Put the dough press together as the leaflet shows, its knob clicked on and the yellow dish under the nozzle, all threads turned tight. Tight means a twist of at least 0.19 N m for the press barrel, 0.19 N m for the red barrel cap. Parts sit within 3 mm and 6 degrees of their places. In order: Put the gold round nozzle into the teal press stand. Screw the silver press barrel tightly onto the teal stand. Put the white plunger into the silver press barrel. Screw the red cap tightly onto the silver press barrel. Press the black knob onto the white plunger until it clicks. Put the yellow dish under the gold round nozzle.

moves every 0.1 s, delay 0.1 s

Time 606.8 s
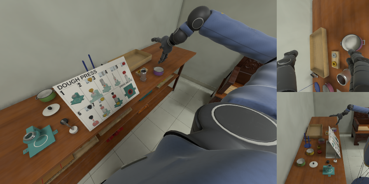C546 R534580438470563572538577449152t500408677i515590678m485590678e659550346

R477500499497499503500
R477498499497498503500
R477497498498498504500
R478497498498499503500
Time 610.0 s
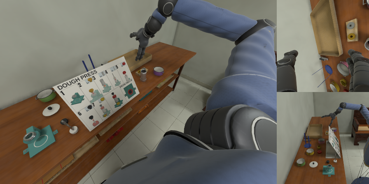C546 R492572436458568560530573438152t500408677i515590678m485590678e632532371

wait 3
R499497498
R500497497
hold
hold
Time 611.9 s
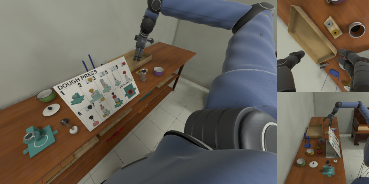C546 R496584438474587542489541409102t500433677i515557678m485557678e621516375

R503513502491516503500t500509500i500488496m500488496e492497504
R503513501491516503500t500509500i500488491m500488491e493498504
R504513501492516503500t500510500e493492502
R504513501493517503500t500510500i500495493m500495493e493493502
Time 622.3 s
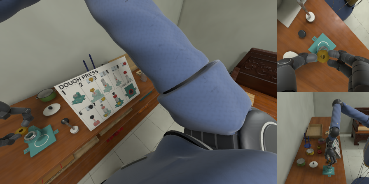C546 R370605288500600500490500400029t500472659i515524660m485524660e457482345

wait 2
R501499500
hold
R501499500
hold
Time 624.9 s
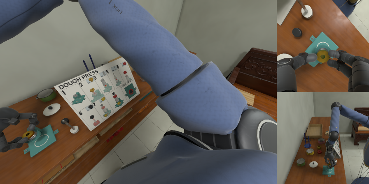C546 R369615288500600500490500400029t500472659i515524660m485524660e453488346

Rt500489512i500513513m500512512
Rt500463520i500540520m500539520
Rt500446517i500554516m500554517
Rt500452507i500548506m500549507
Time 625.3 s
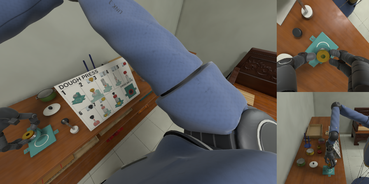C546 R369615288500600500490500400073t500451676i515547677m485547677e453488346

Ri500528499
Rt500487497m500512498
Rt500493498i500509498m500508498
Rt500497500
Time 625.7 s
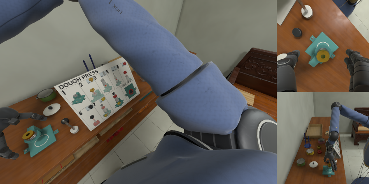C546 R369615288500600500490500400150t500412678i515585679m485585679e453488346

Rt500498500
Rt500498500
R500494499
R500484499t500499499e504489496
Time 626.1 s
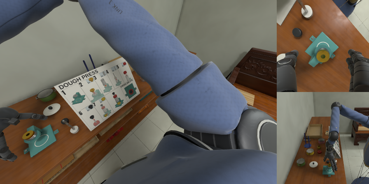C546 R369615288500600500490500400152t500408677i515590678m485590678e453488346

R501472500501498503500
R503462500502495508500
R507454502503493512500t500508500i500491500m500492500
R510449506503492514500t500512500i500488500m500488500e544469514
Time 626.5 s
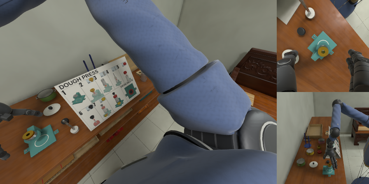C546 R369604288494600501494501400152t500408677i515590678m485590678e459481346

R514448510504491514500t500512500i500488500
R519449514505491512500t500509499i500489499m500490499
R523454518505491508500t500507500i500489500m500490500
R527460523505491504500t500506500i500489500m500489500e551478513
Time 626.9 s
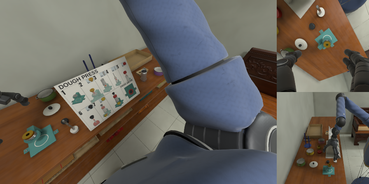C546 R375579294472596506508508401129t500423677i515574678m485575678e485464353

R531466527505491501500t500506500i500488500m500488500e551480511
R534472530505492499500t500507500i500488500m500489500e549484511
R536478533505492498500t500507500i500488500m500489500e548489512
R538484534505492497500t500508500i500488500m500488500e547493512
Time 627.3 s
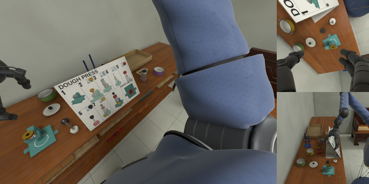C546 R389566307469595509521516403108t500431677i515560678m485561678e508457358

R540489535505492496500t500508500i500488500m500488500e546496511
R539492535506492496500t500509500i500495500m500489500e545498511
R539495535506492496500t500509500i500495500m500495500e545500510
R540496535506492496500t500510500i500497500m500496500e545501509
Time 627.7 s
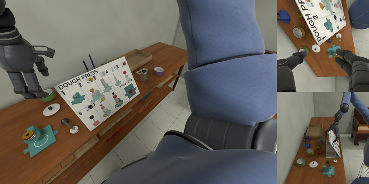C546 R407561323471595512534522409086t500440677i515549678m485548678e528455363

R540496536505492496500t500509500e546503508
R540496536505493496500t500499500i500498500m500497500e545504507
R540496536506493496500t500504499i500494499m500494499e544505505
R539495535506492495500t500501500i500499500m500499500e543505504
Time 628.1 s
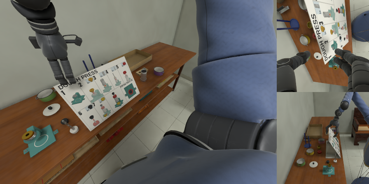C546 R425560339474595516546527415076t500447677i515546678m485545678e549457366

R539495535505492495500t500509499i500496499m500496499e543507503
R540495535505492495500t500503500i500502500m500503500e543508502
R540496536505492495500t500502500e542509501
R540496536505492495500e540510500
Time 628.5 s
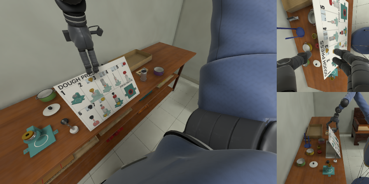C546 R443558356477596519558529424068t500453676i515544677m485543678e568460366

R540495535505492495500e539508496
R539495535505492495500e538499486
R539495536505493494500e536498485
R540495535505493494500e534506491
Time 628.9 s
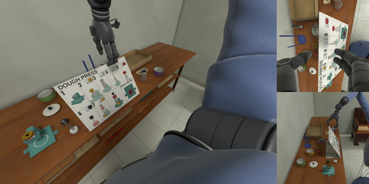C546 R458557370480596522568529433070t500453676i515545678m485545678e582462363

R540495536505492494500e534512496
R539496537505492495500e533514497
R539498537504493494500e530515498
R540501536504492494500e528518499
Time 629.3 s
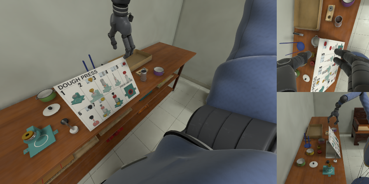C546 R478556389485595526579527445070t500453676i515545678m485545678e600468360

R539506535504492494500e527519500
R538512534504493494500e525521502
R535520533503493494500e522524505
R533529530502492494500e519525506
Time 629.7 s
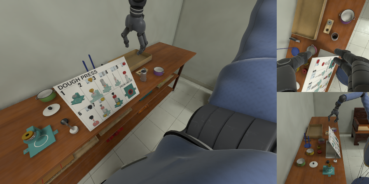C546 R495560405489595528587523457070t500453676i515545678m485545678e611477361

R528536526499492494500
R522542522496492494500
R516547517492491494500e499522516
R512550512489491494500e492518517
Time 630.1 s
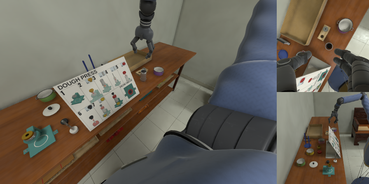C546 R507578416494597522594513468070t500453676i515545678m485545678e614487366

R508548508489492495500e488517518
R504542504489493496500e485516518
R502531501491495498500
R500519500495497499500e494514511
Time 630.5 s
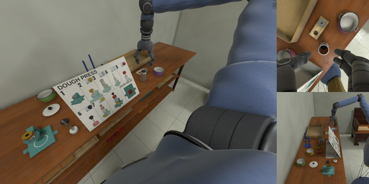C546 R510599418499600504598502478070t500453676i515545678m485545678e608492373

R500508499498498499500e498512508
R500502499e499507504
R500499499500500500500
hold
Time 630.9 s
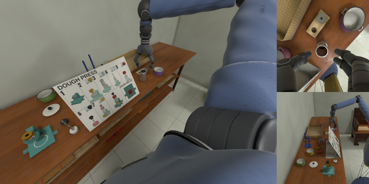C546 R510603419500600500598500480070t500453676i515545678m485545678e608495374

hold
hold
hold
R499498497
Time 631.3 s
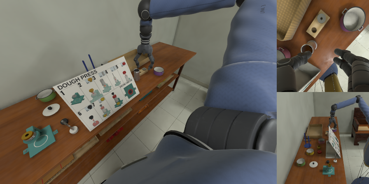C546 R510603419500600500598500480070t500453676i515545678m485545678e608495374

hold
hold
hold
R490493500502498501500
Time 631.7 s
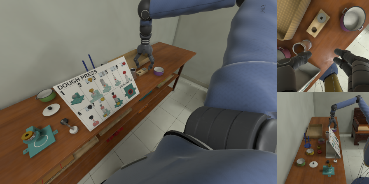C546 R510602418500600500598500480070t500453676i515545678m485545678e608495374

R480487502505496501500
R468481503506494501500
R460478504505492501500
R462483505503492501500e470485506
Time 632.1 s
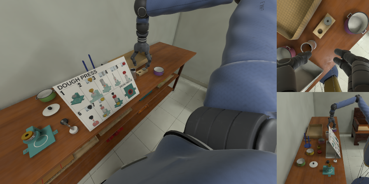C546 R500597420498600507599503488070t500453676i515545678m485546678e599489376

R469493504500493500500
R480509503496494499500
R489521502495495499500
R496521501496496499500
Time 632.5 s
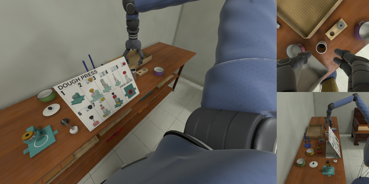C546 R489596422499600505600502497070t500453676i515545678m485546678e589486379

R499512499497497499500
R499503498
hold
hold
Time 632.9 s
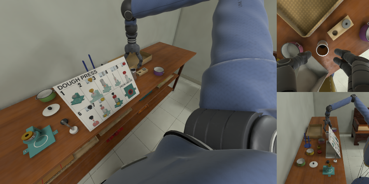C546 R488603422500600500600500501070t500453676i515545678m485546678e586489381

R500499498
hold
hold
R499507500t500505500i500495500m500495500
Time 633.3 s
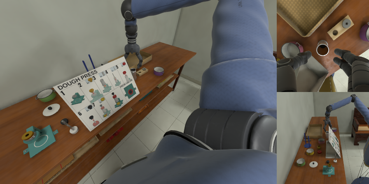C546 R488603422500600500600500501070t500453676i515545678m485546678e586489381

R497516502
R497521502t500505500e495510507
R498521500t500501500i500499500m500499500e496510506
R500520498t500507499i500496500m500495500e498512506
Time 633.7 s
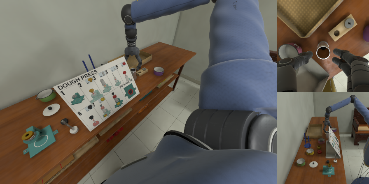C546 R487609423500600500600500501062t500457677i515541678m485541678e584492383

R500519498t500503500i500498500m500498500e499512506
R500513499t500509498i500493499m500493499
R500508499t500498500i500500501m500500501
R500504499m500501500
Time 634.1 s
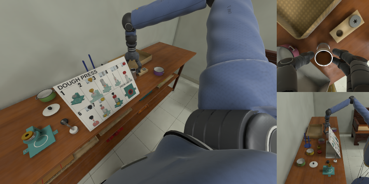C546 R487618423500600500600500501051t500463676i515537677m485537677e583496385

Rt500496501
Ri500501500m500501500
Rt500503500i500495499m500496500
Rt500504500i500494499m500495500
Rt500504500i500495500m500495500
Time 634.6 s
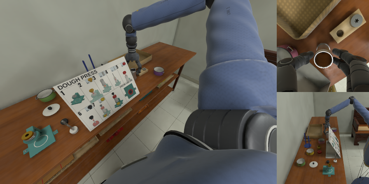C546 R487619423500600500600500501056t500460676i515538678m485538678e583496386

Rt500504500i500495500m500495500
Rt500504500i500496500m500495500
Rt500504500i500495500m500495500
R499498498t500502500i500499500m500498500
Rt500508498i500494498m500494498
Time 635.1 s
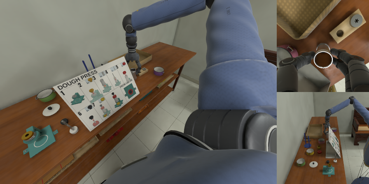C546 R487619423500600500600500501045t500465676i515532678m485532678e583496385

Rt500514496i500490497m500490497
Rt500516496i500488497m500488497
Rt500516496i500488497m500488497
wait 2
R500489499501499500500
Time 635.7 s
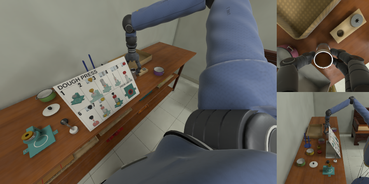C546 R487619423500600500600500501042t500467676i515531678m485531678e583496385

R500479498503497501500
R498467497507493502500
R496459496511490503500e517484486
R492454494512488503500e516481484
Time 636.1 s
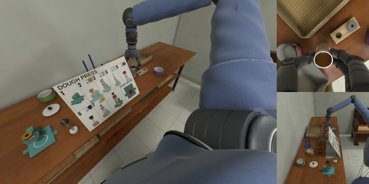C546 R486607423496599510599503511042t500467676i515531678m485531678e589490381

R488454493512487503500e512482485
R481455491512487502500e505481487
R474457489511486501500e497480490
R466461487508485500500e487480493
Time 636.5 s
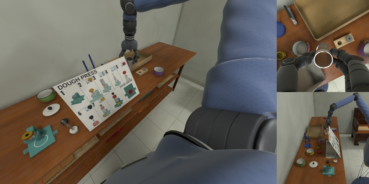C546 R479590421490596524596503529042t500467676i515531678m485531678e591483376

R460465486506485500500e479481495
R455473485504485499500e473484498
R452479484502485499500e467485500
R451486483501486499500e464488502
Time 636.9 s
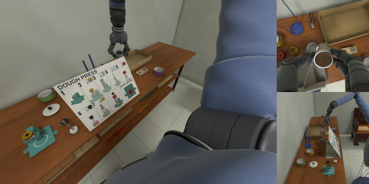C546 R459576414484595529585498553042t500467676i515531678m485531678e577472373

R449489482501486499500e462491503
R449495482502485499500e461494503
R449497482502485499500e461495503
R450499481502485499500e461497502
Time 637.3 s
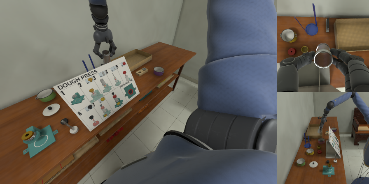C546 R439573408481594527573495568042t500467676i515531678m485531678e564468373

R450500479502485499500e461498502
R451500476502485499500e462499500
R453500473502485499500e463499499
R455501469502485499500e464499497
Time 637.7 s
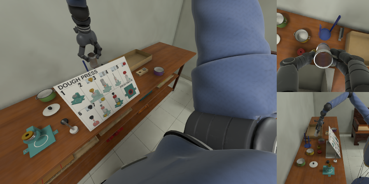C546 R415574397477594524553491584042t500467676i515531678m485531678e540465372

R457500467502485500500e465498496
R460501464502485500500e467498495
R463501461502485499500e468499494
R466501457502485499500e469499492
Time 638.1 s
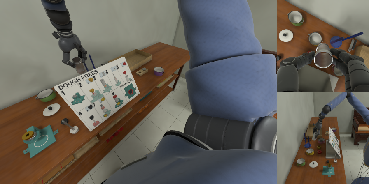C546 R397576382474594521532488594042t500467676i515531678m485531678e525463369

R469501455502485499500e471498491
R472500453502485499500e473497490
R475500451502485499500e475497490
R479501450502485499500e477497489
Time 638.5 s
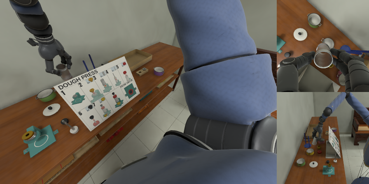C546 R385577362471594518510484598042t500467676i515531678m485531678e512460363

R482501449501485499500e479496489
R486501447501485499500
R488500446502486499500
R490501446502486499500
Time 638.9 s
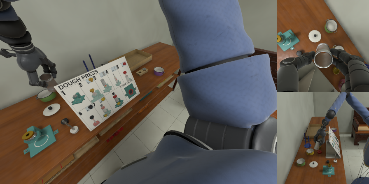C546 R378578339469594514488481597042t500467676i515531678m485531678e502458357

R490502445501485498500
R490503447500485497500
R490504447500485495500e473497480
R490506448499485492500e468497475
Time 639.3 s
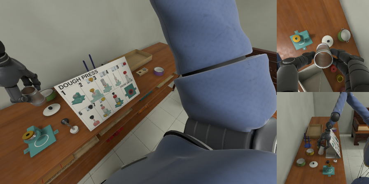C546 R374580316472595509465481592042t500467676i515531678m485531678e492455348

R490506449499485490500e463501474
R490509452498486488500e461504474
R491513457498487487500
R492517464498489488500
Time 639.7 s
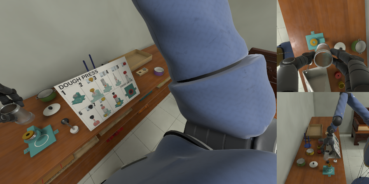C546 R370584295488599502444491582042t500467676i515531678m485531678e475456336

R494519472498490489500
R497516484499493492500
R499511494500496496500
R500504498
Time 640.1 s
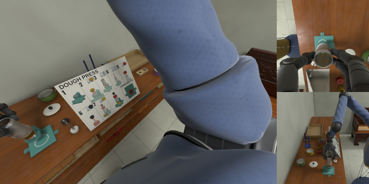C546 R369591288499600500435499576042t500467676i515531678m485531678e465459329

hold
hold
hold
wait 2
R501499500
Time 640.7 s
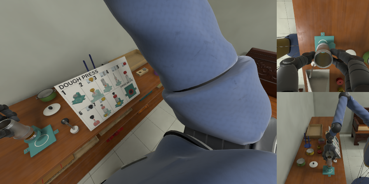C546 R369592288500600500434500575042t500467676i515531678m485531678e464460328

hold
R501499500
hold
hold
hold
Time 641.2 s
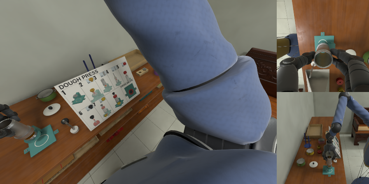C546 R369592288500600500434500575042t500467676i515531678m485531678e464460328

R501502498500495500500
R501506498500491500500
R501506498500494500500
R500505499
